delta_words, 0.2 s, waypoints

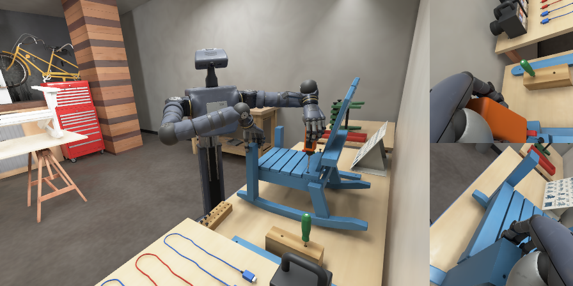R 152 340 968, 0 100 0, 62 0 78, 57, tips 14 10 125, 21 82 125, 4 83 125, -13 76 122, -27 77 109. L 373 270 852, -1 100 -1, 17 1 99, 38, tips 3 -20 123, 20 -69 125, 5 -77 126, -14 -71 121, -28 -68 109. Base. Camera 664, -2 30 95, 100 7 0

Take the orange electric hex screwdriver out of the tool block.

R up 1 away 1 tipaway 0 close 15t505519498i499490499m500493499r500500500l500500500 L away 2 cw 11 close 15t527464488i499514495m499518494r501503500l500500500 B500500500
